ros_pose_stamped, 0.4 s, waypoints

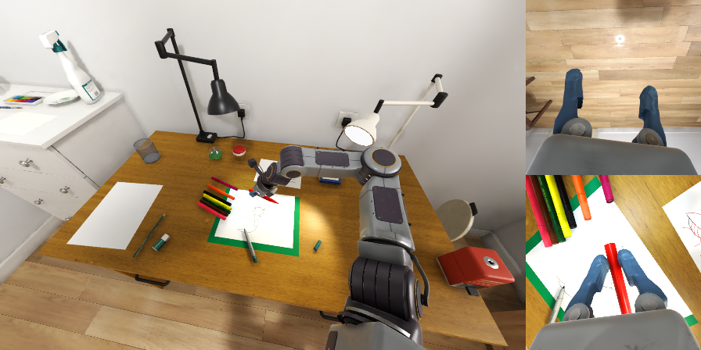R 421 -393 825, 51 -2 -86, -4 -100 0, 12. L 348 178 975, 3 -5 -100, -100 -6 -3, 72. Base. Head -60 49. Camera 199 -68 1367, 33 -57 -75, -87 -50 0
right_pose: {position: {x: 0.4214, y: -0.3934, z: 0.8252}, orientation: {x: 0.964, y: -0.017, z: 0.267, w: 0.005}}
right_gripper: {position: 0.0119}
left_pose: {position: {x: 0.3482, y: 0.1782, z: 0.9755}, orientation: {x: 0.728, y: -0.685, z: 0.027, w: 0.007}}
left_gripper: {position: 0.0720}
base: {forward: 0.0000, left: 0.0000, turn_left: 0.000}
head: {pan: -1.050, tilt: 0.851}

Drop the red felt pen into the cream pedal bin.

right_pose: {position: {x: 0.4208, y: -0.3943, z: 0.8256}, orientation: {x: 0.963, y: -0.010, z: 0.271, w: 0.002}}
right_gripper: {position: 0.0004}
left_pose: {position: {x: 0.3477, y: 0.1778, z: 0.9753}, orientation: {x: 0.728, y: -0.685, z: 0.027, w: 0.007}}
base: {forward: -0.0770, left: -0.0390, turn_left: 0.027}
